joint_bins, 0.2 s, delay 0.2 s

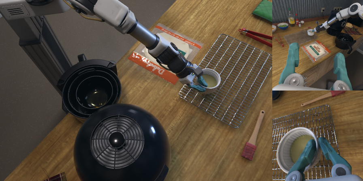R joints 48 82 25 63 28 -19 132, 599 -540 96, 64 -46 -61, -62 -79 -5, 3. L joints 40 29 25 103 -116 -82 -137, 479 124 428, 12 -97 -22, -98 -9 -15, 72. Torso joints 880. Camera 354 -914 844, 0 47 -88, 99 -12 -7

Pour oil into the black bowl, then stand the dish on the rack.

120 143 122 105 138 135 123 0 128 128 128 128 128 128 128 255 128
